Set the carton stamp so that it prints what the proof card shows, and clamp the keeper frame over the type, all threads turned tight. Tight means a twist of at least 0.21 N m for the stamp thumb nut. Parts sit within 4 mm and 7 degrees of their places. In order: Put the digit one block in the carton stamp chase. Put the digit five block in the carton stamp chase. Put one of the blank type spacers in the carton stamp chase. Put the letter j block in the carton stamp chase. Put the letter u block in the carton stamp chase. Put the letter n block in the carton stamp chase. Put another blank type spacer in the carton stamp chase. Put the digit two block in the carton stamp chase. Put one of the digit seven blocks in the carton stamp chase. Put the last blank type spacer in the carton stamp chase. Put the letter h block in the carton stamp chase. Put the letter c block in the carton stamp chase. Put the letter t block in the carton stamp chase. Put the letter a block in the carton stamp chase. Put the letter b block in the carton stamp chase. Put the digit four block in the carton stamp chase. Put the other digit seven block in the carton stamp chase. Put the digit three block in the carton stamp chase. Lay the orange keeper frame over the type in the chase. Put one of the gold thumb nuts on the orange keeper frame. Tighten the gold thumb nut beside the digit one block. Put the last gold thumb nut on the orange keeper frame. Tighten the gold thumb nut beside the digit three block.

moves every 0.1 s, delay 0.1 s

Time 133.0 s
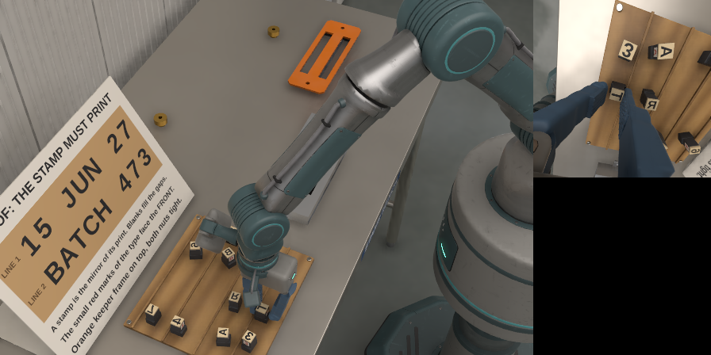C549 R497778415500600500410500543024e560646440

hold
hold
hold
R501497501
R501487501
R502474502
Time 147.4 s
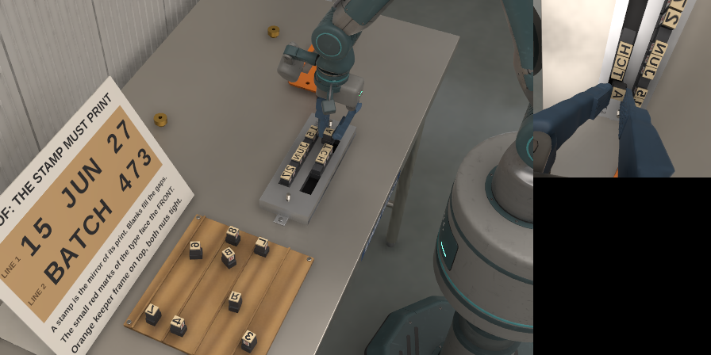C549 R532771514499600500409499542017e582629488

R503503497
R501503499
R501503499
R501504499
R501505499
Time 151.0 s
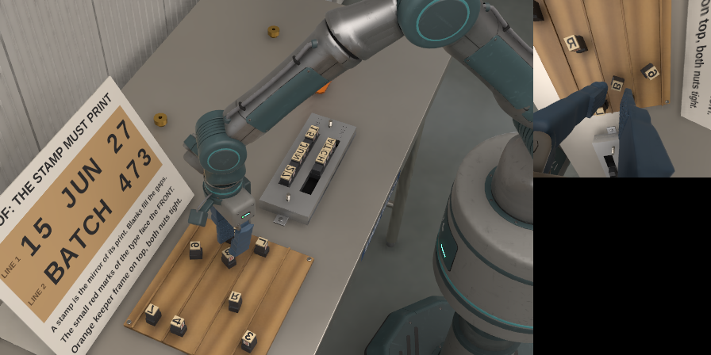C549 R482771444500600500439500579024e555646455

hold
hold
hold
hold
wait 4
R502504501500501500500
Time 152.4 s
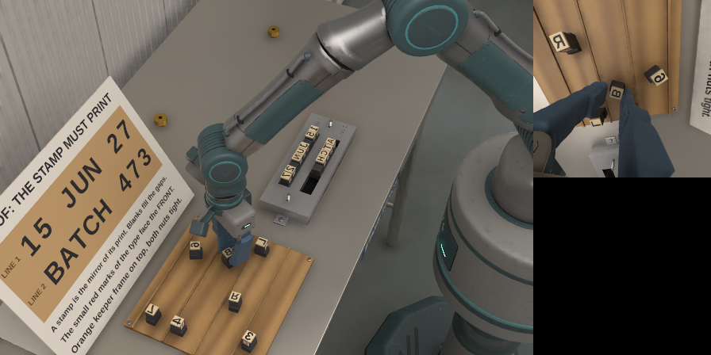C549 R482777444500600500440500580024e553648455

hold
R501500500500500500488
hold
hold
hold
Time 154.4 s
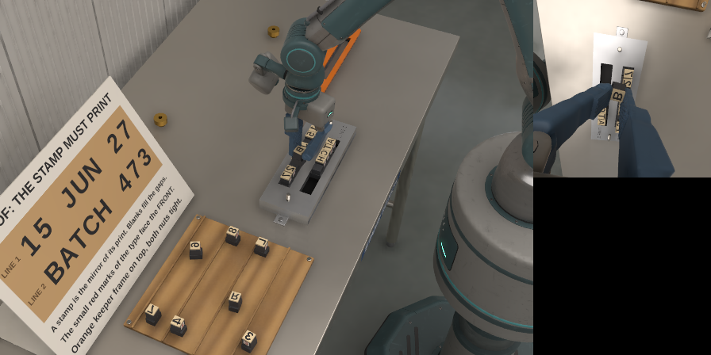C549 R519762498498600500415499552017e583627479

R533500549501491500500
R529501544502493500500
R522510531502496499500
R513519519501498499500
R506521509
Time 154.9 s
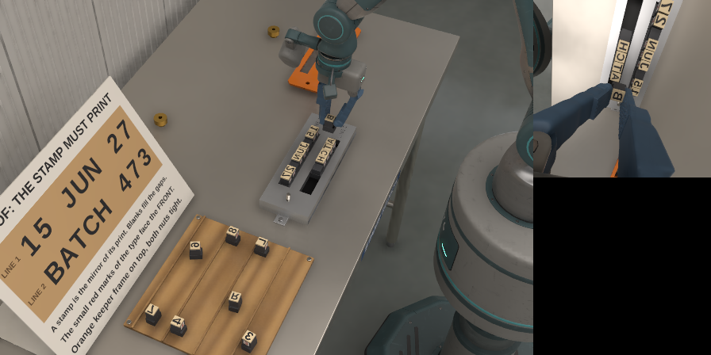C549 R533766518499600500410499543017e586628488

R503516503
R501507499
R501501498
hold
hold
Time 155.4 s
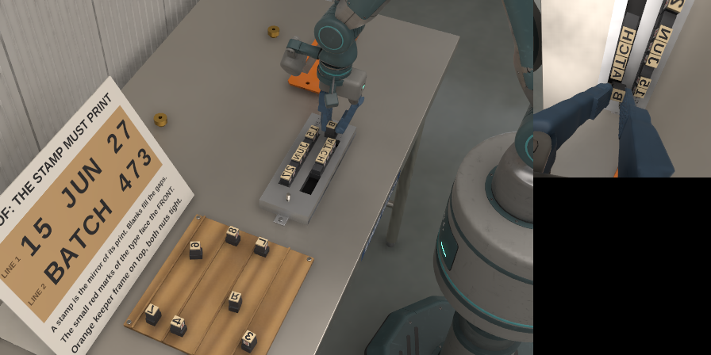C549 R533771518499600500410499543017e583629490

hold
hold
hold
R501499498
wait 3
R503500495501500501500
R505502492
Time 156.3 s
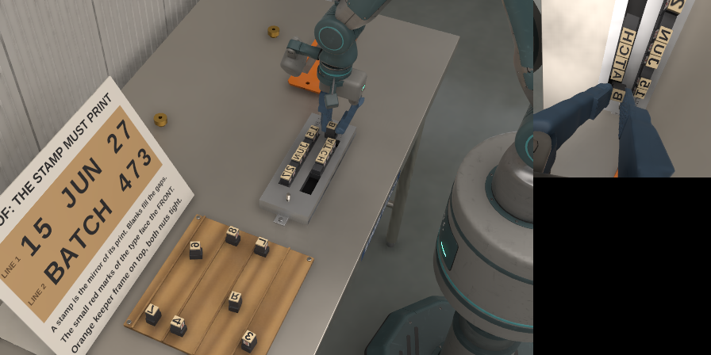C549 R533771518499600500410499543017e583629490

R504503494
R502503497
R501503499
R501503499
R501505500
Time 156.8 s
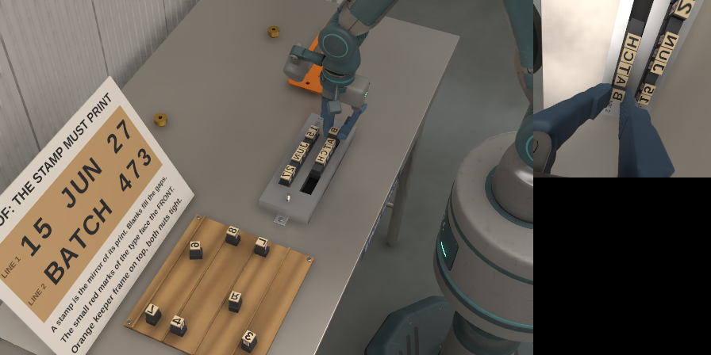C549 R534773516498600501410498543017e582629489

R501506500
R501506499
R501505499
R501503499
hold
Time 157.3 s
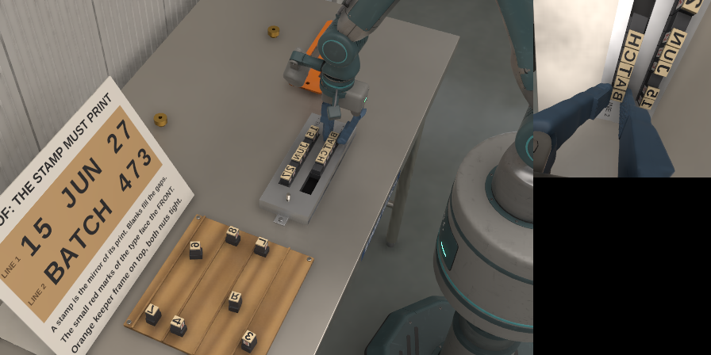C549 R534776516498600501410498543017e580631491

hold
R501499499501500500510
R500499499500500500507
hold
hold
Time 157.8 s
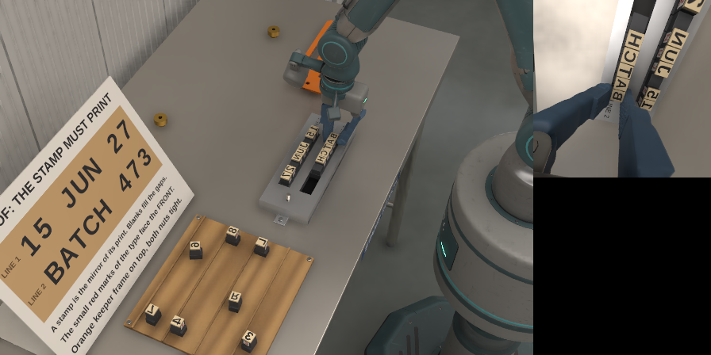C549 R534777516498600501410498543024e579631491

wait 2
R501498500
R501496500
R500489500
R500479499
R495474490
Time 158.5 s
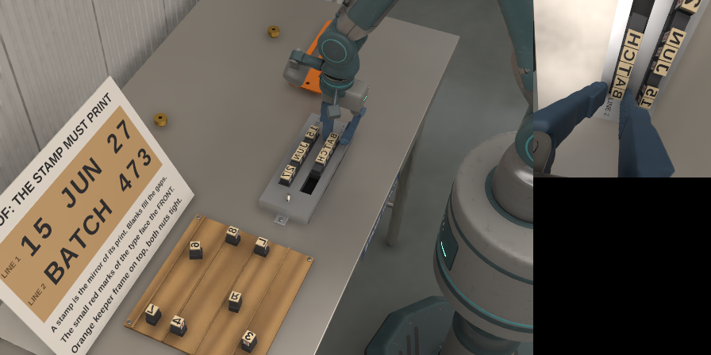C549 R534774516498600501410498543024e583629489

R485476474
R475483460
R469492452
R466497449
R467499448
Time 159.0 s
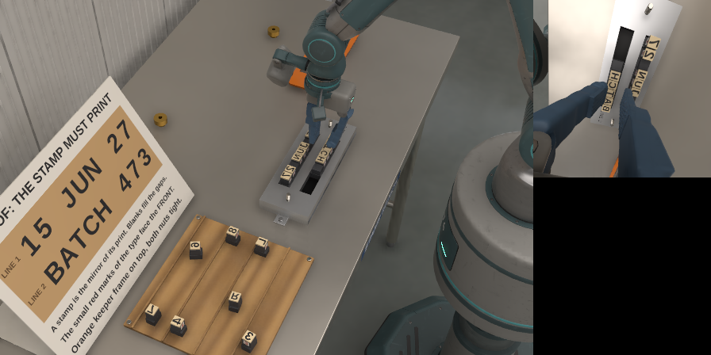C549 R524765502498600502410498543024e583627481

R467500448499500500500
R467500448
R467500448
R467499448
R466499448498500500500
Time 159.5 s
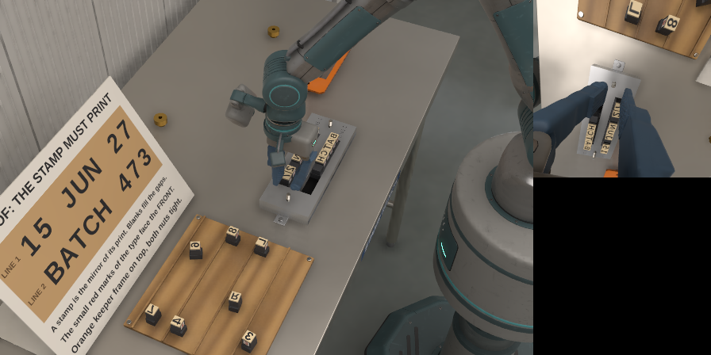C549 R504765471499600502410498543024e570633467

R466500448
R467500448
R467499449
R467499449499500500500
R467500449
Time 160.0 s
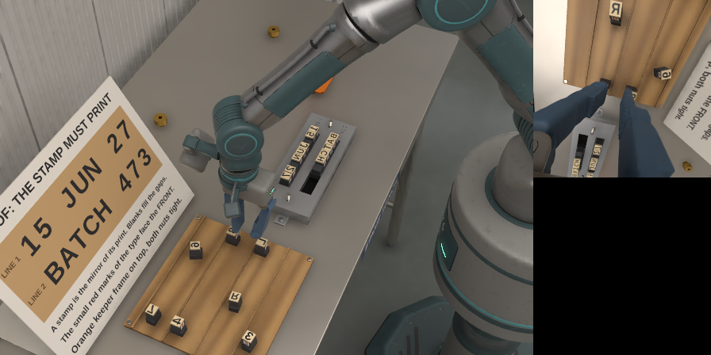C549 R487765446500600501410499543024e561641456

R467500449
R467499450
R468499452
R471500456
R476502463
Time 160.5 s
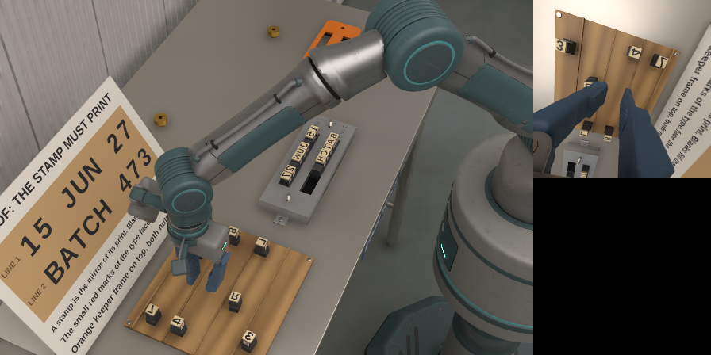C549 R468765419501600501410500543024e549656443

R481507471
R488511481
R494513492499500500500
R499510499
hold
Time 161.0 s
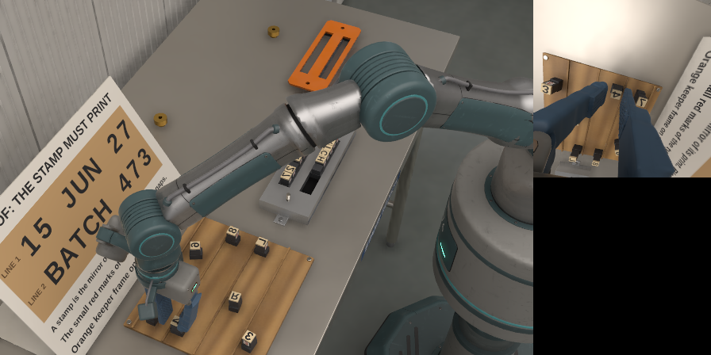C549 R459771405501600501410501543024e541670435

hold
hold
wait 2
R501498502
hold
hold
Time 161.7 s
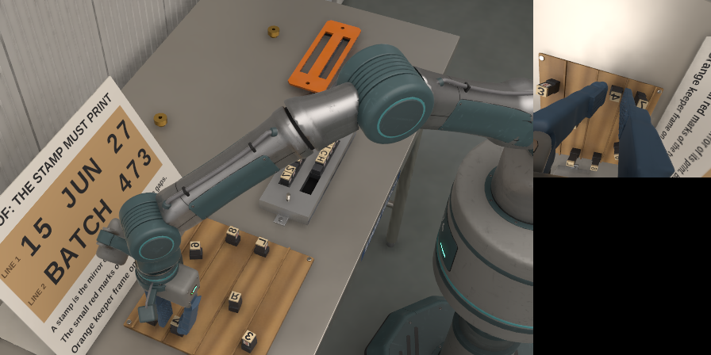C549 R459771405501600500410501543024e541670435

hold
R501504502
R501510502
R501512501
R501510501
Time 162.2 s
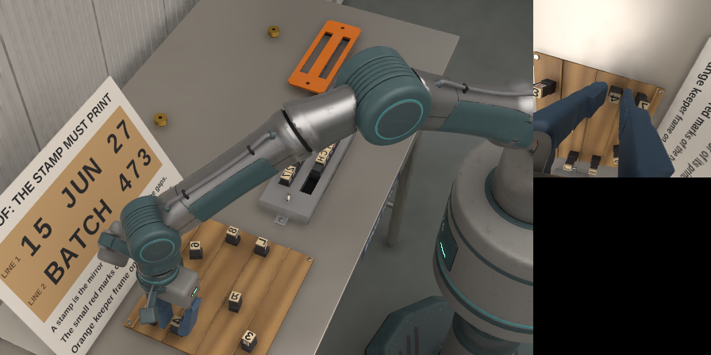C549 R458775405501600500410501543024e541671435

R502508501
R503505501
R502502500
R502499500500500501488
hold
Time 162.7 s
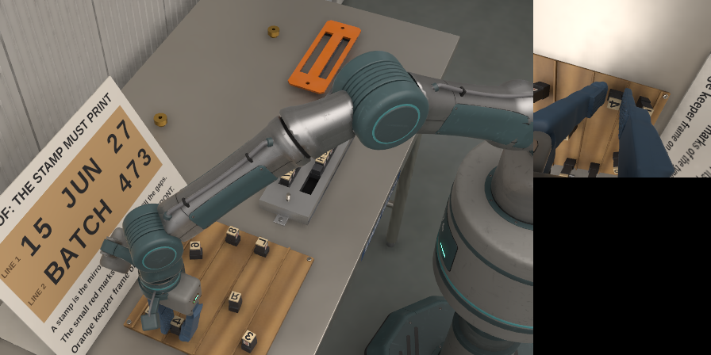C549 R459778405500600500410500543023e540672435

hold
R501499501
R501497501
R501487501
R502474502
R509464510
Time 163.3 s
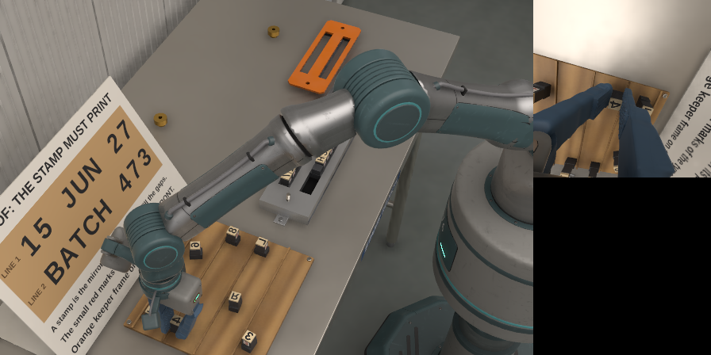C549 R459776405500600500410500543017e541671435

R516463521
R526475536
R533491547
R536498551
R536499551
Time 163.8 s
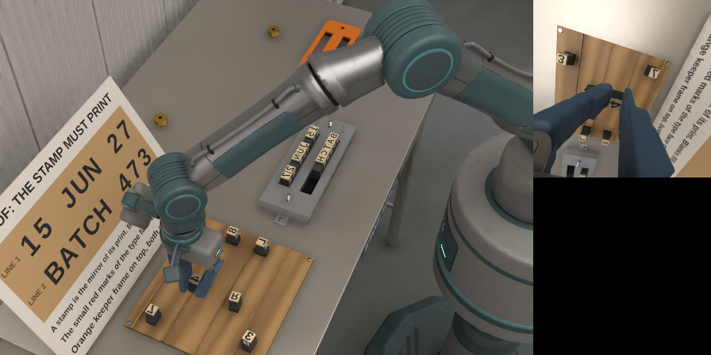C549 R469763419499600500410499543017e551653443

R537499551
R537499551
R537498551
R537498551501499500500
R537499551
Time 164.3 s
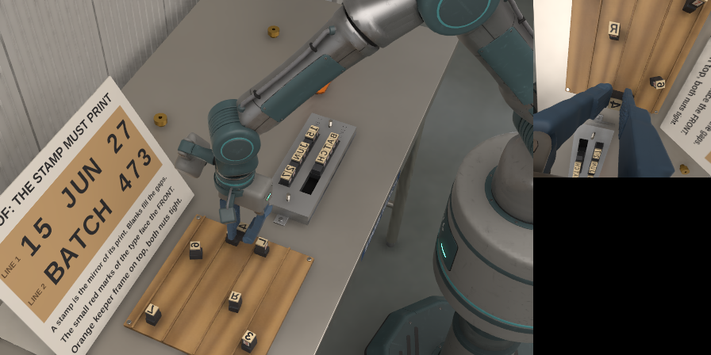C549 R491763449499600500410499543017e566636460

R536499551501500500500
R536499551
R536499550
R534499547
R530500542
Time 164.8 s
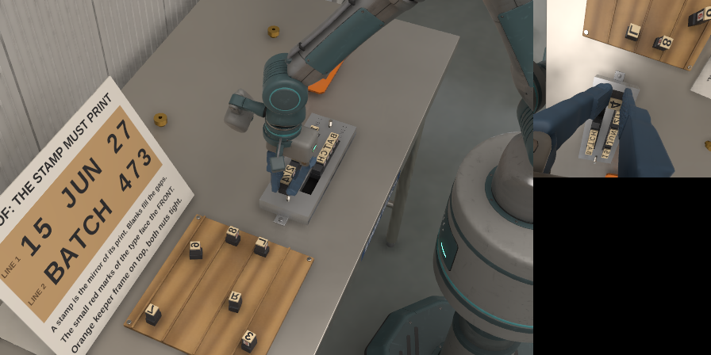C549 R509763474498600500409499542017e576630469

R523507532501500500500
R515514522
R508516511
R503514504
R501508500
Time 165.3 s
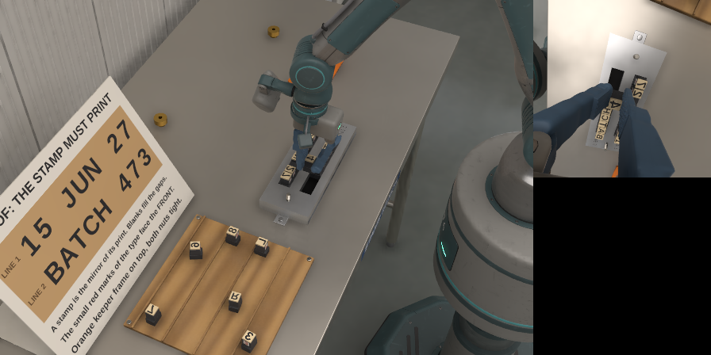C549 R519768489498600500409499542017e578629476

hold
hold
hold
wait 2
R501499499
hold
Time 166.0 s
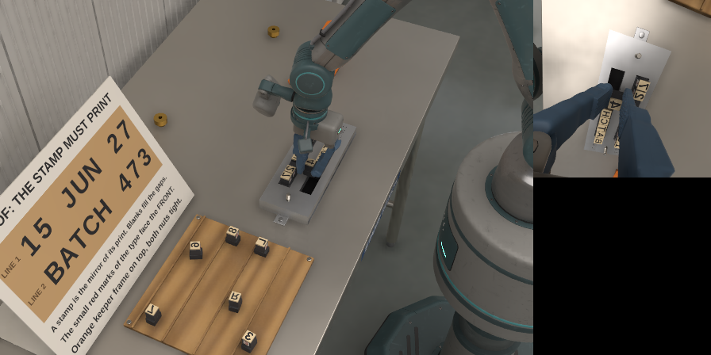C549 R519771489498600500409498542017e577630476

R500499499
R500499499
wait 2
R505501499
R508503499501501499500
R507503499
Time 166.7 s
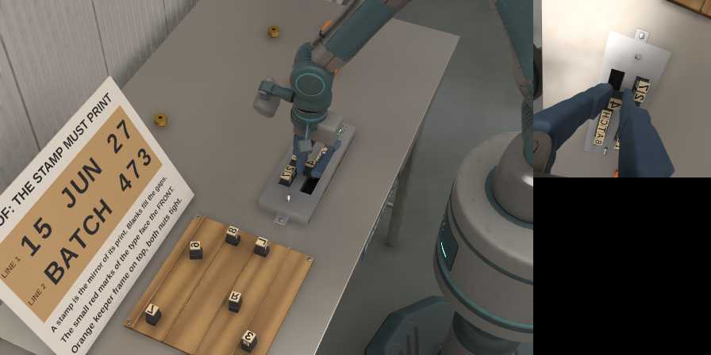C549 R520771488499600500409499542017e576630476

R503503499
R501503500
R501504500
R501505500
R501506500
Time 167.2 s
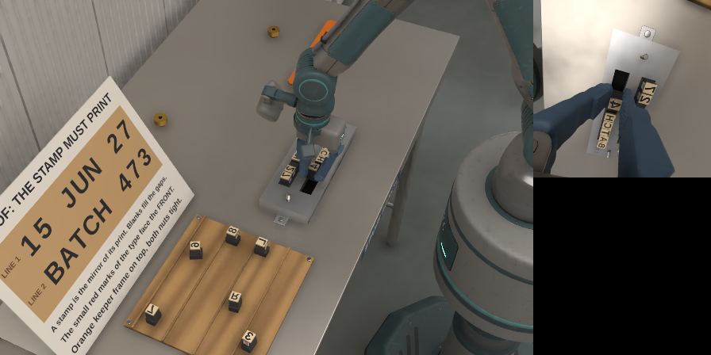C549 R521774488499600501410499543017e575631476

R501506501
R502505501
R502503500
hold
hold
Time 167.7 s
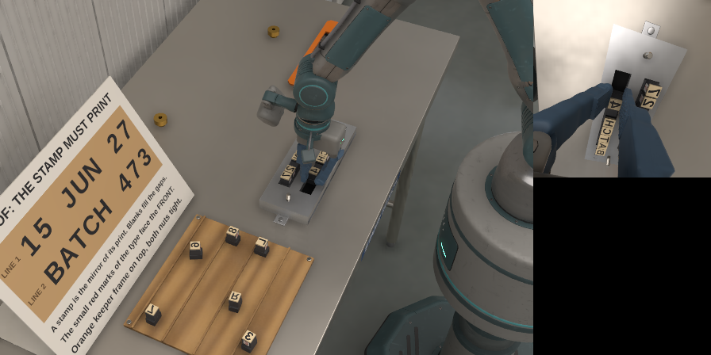C549 R522777489499600501410499543017e573632477

hold
R500499500500500500510
R500499500500500500507
hold
hold
R501498500
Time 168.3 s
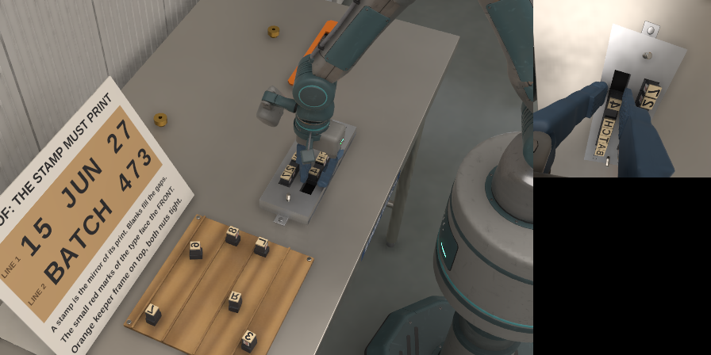C549 R521777489499600501410499543024e572632477

R500496500
R500490499
R500480499
R494474492500497501500
R482475478500493500500
